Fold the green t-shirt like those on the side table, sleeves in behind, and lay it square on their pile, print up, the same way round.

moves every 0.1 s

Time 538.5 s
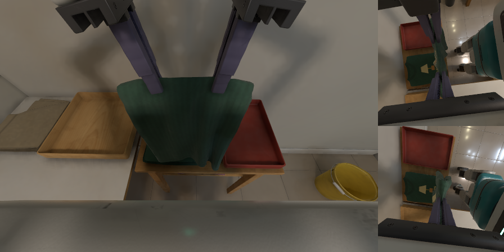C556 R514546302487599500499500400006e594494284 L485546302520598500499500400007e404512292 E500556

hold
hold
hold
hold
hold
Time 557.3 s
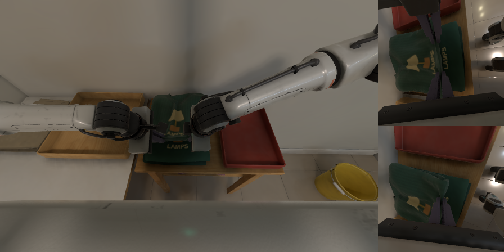C556 R502620315486594532502532405006e580525301 L473620314519593533503533406007e387547282 E500556

R501509490501500500500 L501508490
R501508490 L501508490
R500507491 L501508491
R500508492 L500508491
R501507492 L500506492501500500500
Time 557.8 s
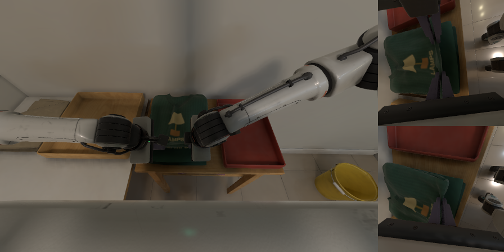C556 R502625310486593533502533406006e579529301 L474625309519592533503534406007e387551281 E500556

R501504495 L500504495
hold
hold
hold
hold
R500502498501500500500 L500502498
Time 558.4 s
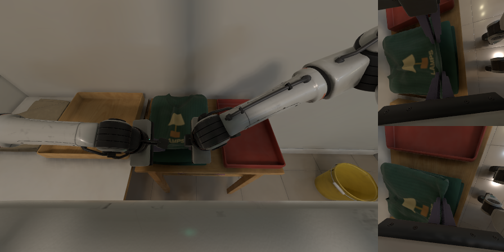C556 R503626309486593533502534406006e578530302 L474626308519592534503534406007e387552281 E500556

R500504496502500500500 L500504496501500500500
R500505494502500500500 L500505495
R500506494 L500505495501500500500
R500506495502499500500 L500506494501500501500
R500505495 L500505495502500501500
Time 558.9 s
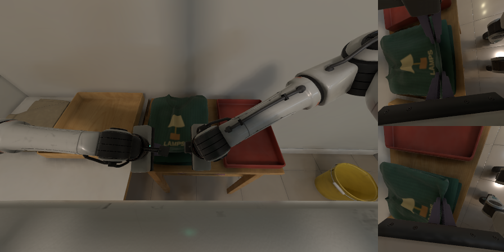C556 R503629306486592536503537407006e577533302 L474629305518591536503536407007e387554280 E500556

R500504495502500500500 L500504496502500500500
R500503496 L500503496502500500500
R500502497502500500500 L500503496
R500502497502500500500 L500502497501500500500
R500502498 L500502498502500500500
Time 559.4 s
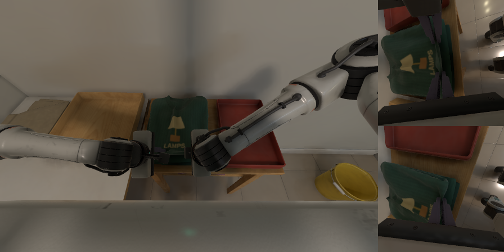C556 R502630305486591540503540409006e575535302 L474630304518590540503540408007e387557279 E500556

R500501499501500500500
R500501499
L500500499
hold
R500500500
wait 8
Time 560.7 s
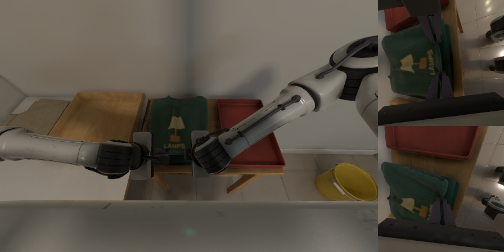C556 R503630305486590540503541409006e575536302 L474630304518590540503541409007e387557279 E500556

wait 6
R500500499500500500504 L499501499500500500503
hold
R500501498499500500509 L500501498499500500508
R500501498 L500500498
R500500499499501500503 L500500498499500500509
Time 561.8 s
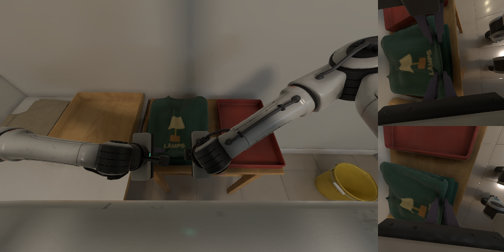C556 R503630304486591540503540409018e575536302 L474630303518590540503540408019e387557279 E500556

R500499498 L500500499
R500499498499500500504 L500499498499500500503
R500499498498500500500 L500499497498500500500
R500499498498500500503 L500498498498500500504
R500498497498500500500 L500498497498500500500
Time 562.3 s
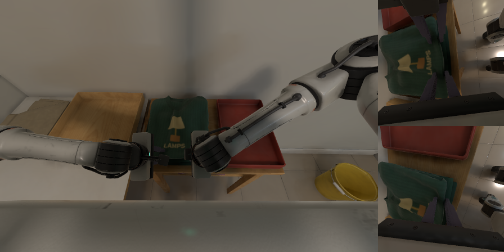C556 R503630303486592537503538407025e575536302 L474630302518591537503537407026e387557279 E500556

R500498496498500500503 L500498496498500499503
R500498496498500500500e497495500 L500498496498500499500
R499497496497500500500 L500498496498500500500
R500497495497500500500 L500497495497500500500
R500497494497500500504 L500496494496500500504
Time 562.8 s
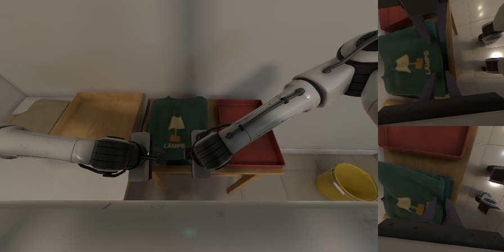C556 R503629300486594533502533406032e576534302 L474629299519593533503533406033e386556279 E500556

R500496493496500500500 L500496494496500500500
R500495494496500499500 L500496494497500500500
R500495494496500499500 L500495494497500500500
R500494495496500500503 L500494494496500500503
R500493495496500500500 L500493495495500500500
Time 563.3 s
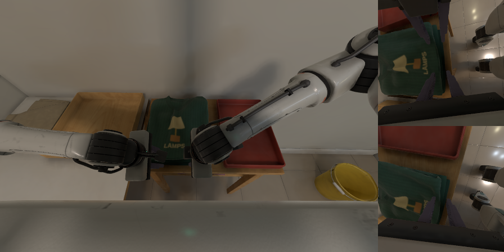C556 R503626297487596525503526403035e577531302 L474626296519595526503526403036e386554279 E500556

R500491495495500500500 L500491496495500500500
R500490495495500500500 L500490496495500500500
R500489496495500500500 L500488495495500500500e499487504
R500487496495500500500 L500487496495500500500e499489503
R500487497495500500503 L500487497495500500503e499491502
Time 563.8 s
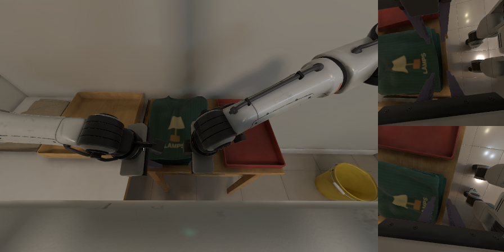C556 R502620294486598517503518402035e579527301 L474620293519596518503518402036e386549281 E500556

R501487498495500500500 L499488498495500500500
R502487499495500500500 L499488498495500500500
R503487498496500500500 L498487499496500500500
R505487499496500499500 L495487500496500500500
R506488500496500499500 L493487500496500500500
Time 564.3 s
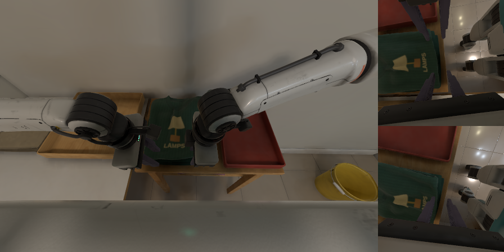C556 R504613293487599509503509400038e583523300 L472613293519598509503509400039e384544280 E500556

R507488501496500500500 L492487501496500500500
R508487501496500500500 L492487501496500500500
R509486501496500500500e512491494 L492487501496500500500
R510487501496500500500 L490487502496500500500
R509488502497500500500 L490488502497500500500
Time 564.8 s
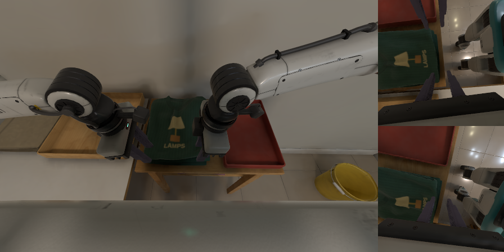C556 R509605294487599501503501400038e590519297 L467605293520598501503501400039e381540277 E500556

R505493501 L494493501
R502498500
hold
hold
R500500506500500500505 L502500505499500500503
R500500512500500500509 L503500511499501500506
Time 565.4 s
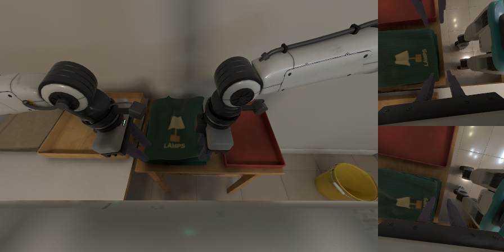C556 R510604295487599500503501400038e592519296 L466604294520598500503500400039e380539276 E500556

R500501515 L503500516
R500501517500501500514 L503500517501500500507
R500500519 L504500518
R500500521500501499506 L504501519500501499503
R500501522 L505501521
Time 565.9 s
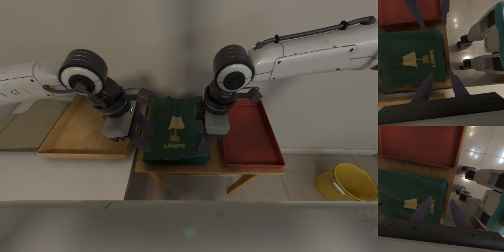C556 R510604305487599500502500400058e591521296 L468604304520598500502500400050e383539280 E500556

R499501523500501500506 L505501522500501500504
R500501525e496501502 L506501524e510498511
R500502526500501500507e495500502 L506501525501500500504e511497510
R500502526 L506501525500501500500
R500502527500501500506 L506501525500501500503
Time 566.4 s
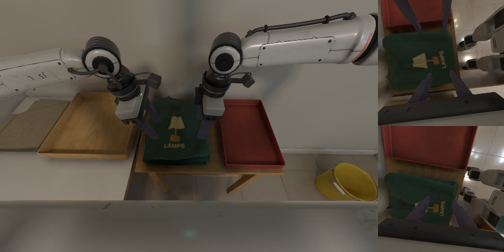C556 R510605319488599499500499400071e589522298 L471605317520598499500499400058e390539286 E500556

R500501528 L507502526
R500502528501500500505 L508502526
R500503529501500500500 L508503527
R500504531501500500505 L509504529501500500505
R500505532e486505505 L510505529
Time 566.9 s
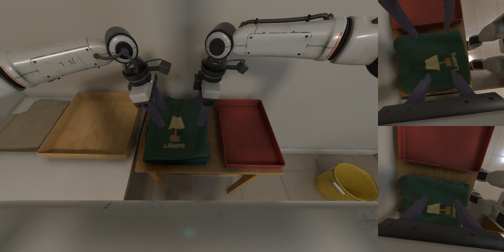C556 R510606335488599499500499400087e584526300 L476606332520598499500499400066e399540293 E500556

R500506531500500500504e484505505 L510506528
R500506528e485505504 L509507525
R500507525501500500504e486508504 L508507522501500500504
R500507521e490508502 L506507518
R500508517e490506502 L504508514
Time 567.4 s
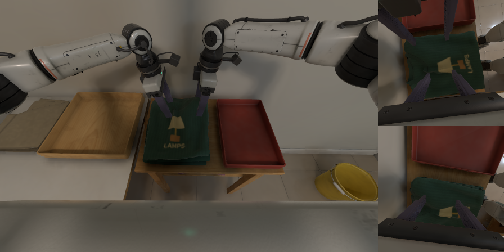C556 R510609349488599499500499400095e575529302 L481609345520598499500499400070e409542298 E500556

R500510514e492507501 L503510511
R500511511 L503511509
R500512509 L502512507
R500512507 L501512506
R500512506 L501512504
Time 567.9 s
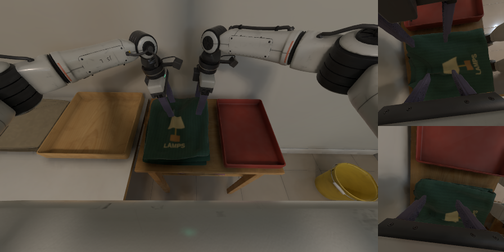C556 R510615355488599499500499400095e571534303 L482615349520598500500500400070e413544299 E500556

R500511504 L501511502
L501506501
R500502501
L500500500
R500500500
hold
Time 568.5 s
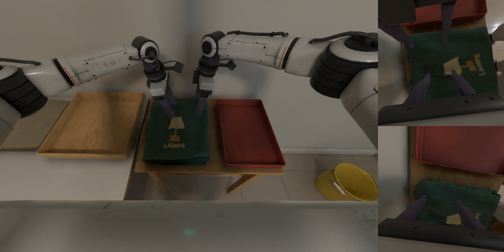C556 R510619356488599500500500400095e569536303 L482618350520598500500500400070e414546299 E500556

R500501500 L500502500
R500503500 L500504500
R500505500 L500505500
R500506500 L499505500
R500506500 L499505500
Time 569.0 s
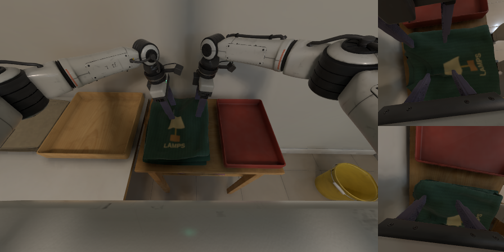C556 R510621356488599500500500400095e569537303 L482621350520598500500500400070e414547299 E500556

R500506500 L500506500
R500506500 L500506500
R500505500 L500505500
R500505500 L500505500
R500506500 L500506500
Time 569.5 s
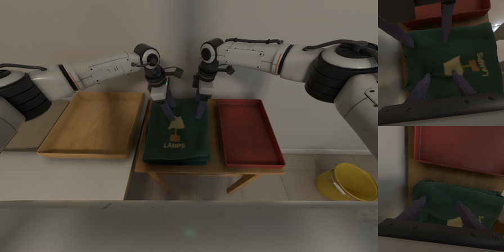C556 R510624356488599500500500400095e569539303 L482624350520598500500500400070e415548299 E500556

R500506500 L500506500
R500505500 L500506500
R500505500 L500506500
R500506500 L500505500
R500506500 L499505501
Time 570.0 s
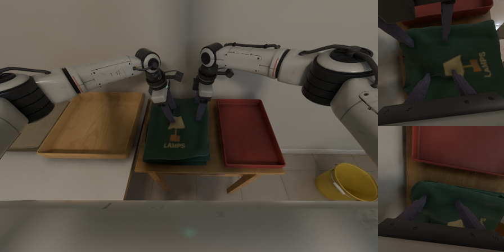C556 R510627356488599500500500400095e568541303 L482627350520598500500500400070e415550299 E500556

R500505500500501501500 L499506501
R499505500 L500506500
R500506500500500500500 L501505500
R500506500 L500505500
R500505500 L500505500
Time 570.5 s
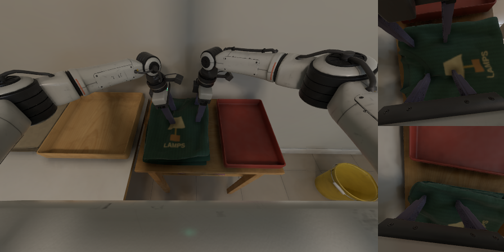C556 R510630356487599500499500400095e568542303 L482630350520598500500500400070e416551298 E500556

R500505500 L500505500
hold
hold
L500501500
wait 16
R500499500 L499498500
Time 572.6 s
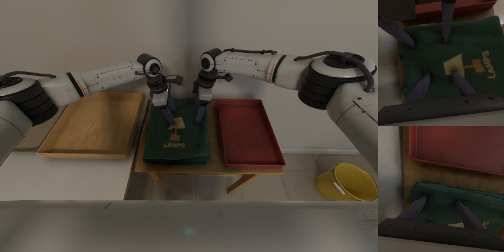C556 R510631356487599500499500400095e568543303 L482631350520598500500500400070e416552298 E500556

R500496500e499494501 L499496500
R500493501 L500494500
R500492500 L501492500
R500491499 L501491501
R500490500 L500489501
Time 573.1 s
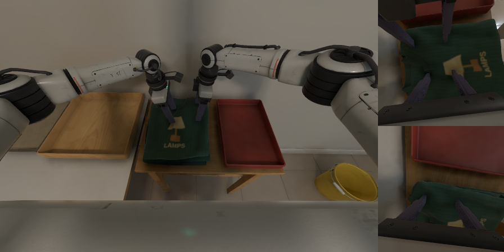C556 R510627356487599500499500400095e568540303 L482627350520598500500500400070e415550298 E500556

R499488501 L500488500
R500487500 L500487500
R500486500 L500486500
R500486500 L500485500
R500484500 L499484500
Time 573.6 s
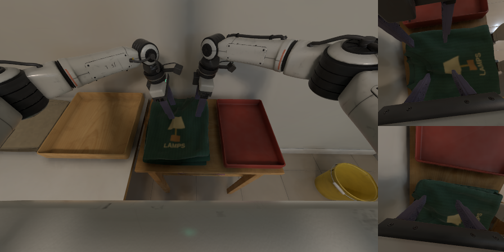C556 R510619356487599500499500400095e569537303 L482619350520598500500500400070e414547299 E500556

R501483499500500500504 L499483499500500500507
R502482498 L499482498
R503481495500499500508 L497481496500500500515
R505479492e511484498 L494480492
R506478489500500500504 L491478489499500500507
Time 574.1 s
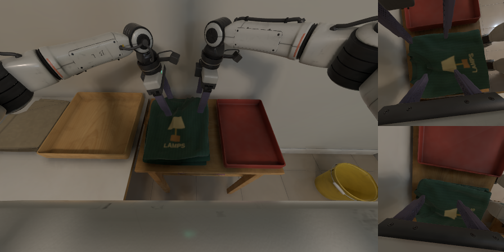C556 R512608354487599500500500400107e574530303 L480608348520598500500500400092e410542298 E500556

R508478485 L490477487
R510478482500500500504 L489478485500500500506
R511477481 L488478484
R510478481499500500504 L487478482499500500507
R510479480 L486479482e482488490
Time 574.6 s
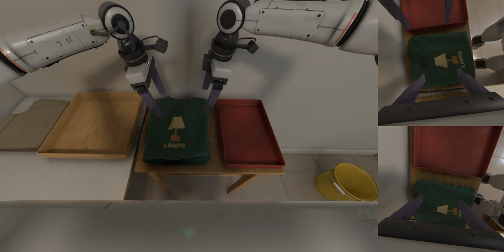C556 R517596344487599501500501400115e585523299 L473596339520598500500500400105e401537294 E500556

R511480478499500500503 L486480481499501500506
R513480475 L485480479
R514481473499500500503e521486487 L484481477500500500506
R514482472 L482482477
R514483471500500500503 L482483476499500500504
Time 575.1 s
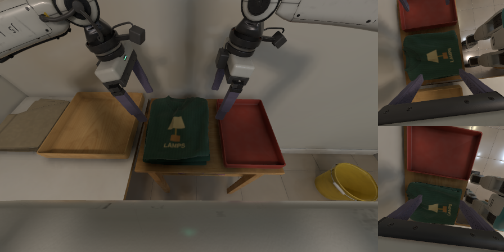C556 R525585329487599501499501400124e597516292 L464585327520598501500501400121e390532286 E500556

R514484472 L483484476
R513485473 L484485476499500500504
R513487474 L484487478
R512489475499500499504 L485489480499500500503
R510490478 L487490482
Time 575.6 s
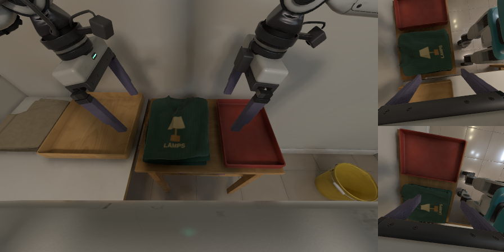C556 R531578315487599501499501400128e608513284 L455578315521598500500500400128e380529277 E500556

R509492482e510493489 L489491485
R505495490e506495493 L493495492
hold
hold
R500500501
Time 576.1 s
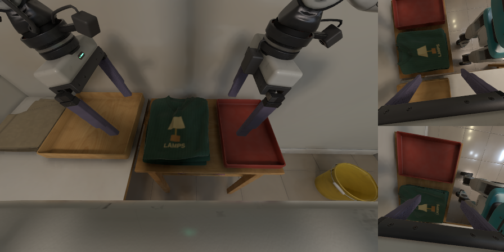C556 R533576311487599501499500400128e611511281 L453576312521598499500499400128e377529273 E500556

hold
hold
L500500500
hold
hold
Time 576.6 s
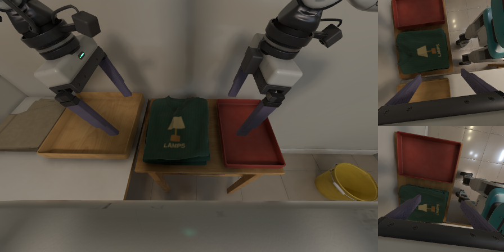C556 R533576311487599500499500400128e611511281 L453576312520598499500499400128e378529273 E500556

hold
hold
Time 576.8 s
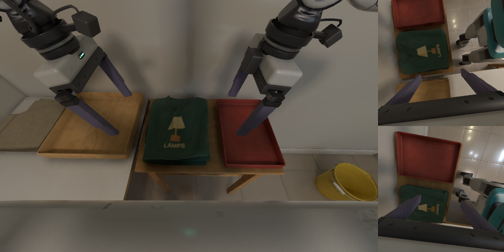C556 R533576311487599500499500400128e611511281 L453576312520598499500499400128e378529273 E500556

hold
hold
hold
hold
hold
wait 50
done
